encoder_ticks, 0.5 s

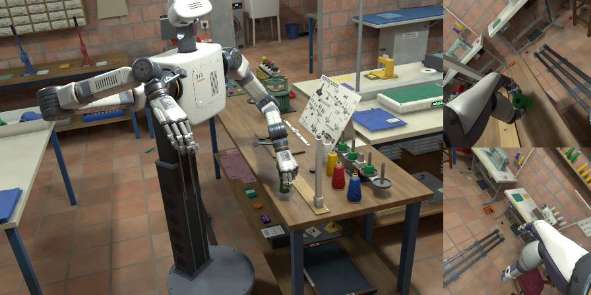R joints 65 110 -38 135 -91 79 -132, 359 -420 475, 0 -1 -100, 96 -29 0, 96, tips 15 -12 123, 21 106 124, 4 106 125, -13 107 122, -28 104 102. L joints 9 40 -48 117 23 -55 16, 395 104 58, 0 0 -100, -76 65 0, 31, tips 15 -23 124, 24 -69 125, 6 -69 125, -10 -40 60, -21 -39 55. Torso joints 829. Base. Camera 1143 -1187 976, -57 69 -44, 80 59 -10
2792,3298,1610,3579,1008,2943,546,96,15,-12,123,21,106,124,4,106,125,-13,107,122,-28,104,102,2146,2501,1504,3381,2308,1421,2224,31,15,-23,124,24,-69,125,6,-69,125,-10,-40,60,-21,-39,55,829,0,0,2048

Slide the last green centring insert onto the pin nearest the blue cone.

2792,3298,1610,3579,1008,2943,546,96,15,-12,123,21,106,124,4,106,125,-13,107,122,-28,104,102,2149,2504,1506,3389,2313,1413,2226,16,16,-35,122,23,-63,124,6,-62,123,-10,-42,57,-21,-41,52,829,0,0,2048
